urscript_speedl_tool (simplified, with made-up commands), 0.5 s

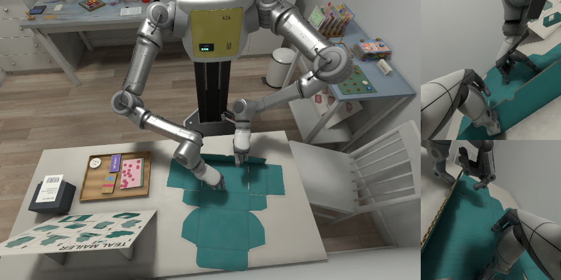R 4 858 290, 1 100 -3, 86 -2 -50, 69, tips 9 -10 133, 17 102 137, 7 48 68, -11 46 60. L 112 803 377, 3 95 -30, 8 30 95, 23, tips 15 -23 122, 17 -77 124, 7 -47 80, -11 -43 71. Base. Camera 873, -1 86 52, 100 1 0

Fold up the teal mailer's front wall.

right: speedl(in_tool([0.000, 0.000, 0.000, 0.00, 0.00, 0.00]), a=5)
right: rq_move(121)
right: set_thumb([0.000, 0.000, 0.000])
right: set_index([0.000, 0.000, 0.000])
right: set_middle([0.000, 0.000, 0.000])
right: set_ring([0.000, 0.000, 0.000])
left: speedl(in_tool([-0.001, -0.023, 0.013, 0.00, 0.00, 0.00]), a=5)
left: rq_move(236)
left: set_thumb([0.001, -0.003, -0.001])
left: set_index([0.000, 0.000, 0.000])
left: set_middle([0.000, 0.000, 0.000])
left: set_ring([0.000, 0.000, 0.000])
set_base([0.000, 0.000, 0.000])
